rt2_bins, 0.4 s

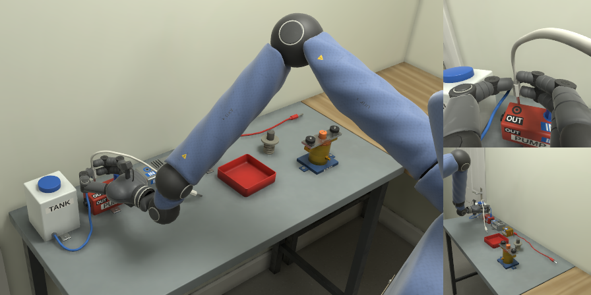R 983 73 129, 99 11 -5, 11 -99 -4, 7, tips 0 -18 159, 15 7 161, -15 16 161. Base. Camera -104 751 1072, 56 -61 -56, -70 -71 6

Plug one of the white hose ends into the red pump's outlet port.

0 127 128 121 138 136 126 255 128 128 128 128 128 128 128 128 128 128 128 128
